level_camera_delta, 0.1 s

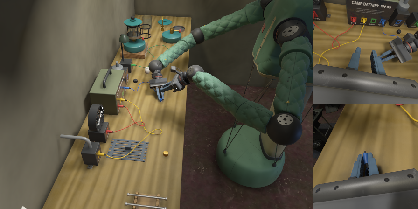R 26 1021 1253, 17 59 -79, -98 0 -20, 12. L 40 859 1137, -73 63 27, 34 0 94, 26. Base. Camera 1037, 0 65 76, 100 0 0

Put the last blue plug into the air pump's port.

R500494500500500500488 L500500500 B500500500
